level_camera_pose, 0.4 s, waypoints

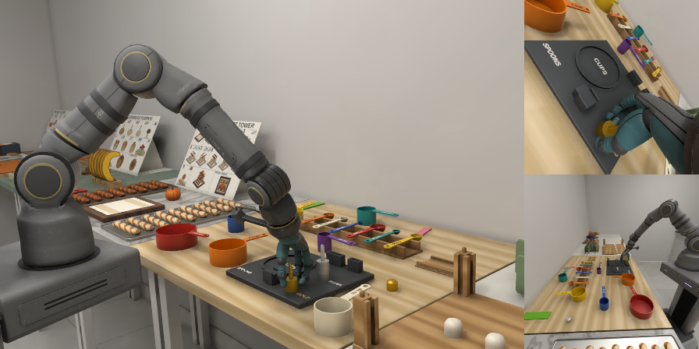R 33 409 1004, -13 98 -16, 64 21 74, 32, tips 13 17 104, 18 62 105, 3 62 106. Base. Camera 444, -1 19 98, 100 6 0
R508602501487598484564521574032t500500500i500500500m500500500 B500500500

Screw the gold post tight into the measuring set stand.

R508602501506598480470520593032i500499500
